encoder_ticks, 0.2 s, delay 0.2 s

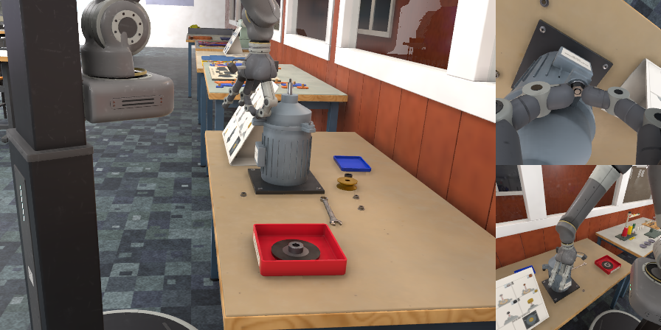R joints -2 22 5 126 -13 38 -90, 482 50 207, 0 0 -100, 1 100 0, 7, tips 0 -17 159, 30 122 159, 0 13 161, -30 125 157. Torso joints 762. Base. Camera -317 -1035 488, 55 77 -31, 82 -57 4
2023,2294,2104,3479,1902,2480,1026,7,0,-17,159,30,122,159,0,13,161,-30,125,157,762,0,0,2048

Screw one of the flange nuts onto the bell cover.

1972,2294,2047,3479,1941,2477,1246,0,0,0,148,30,111,168,0,-13,143,-30,114,165,762,0,0,2048
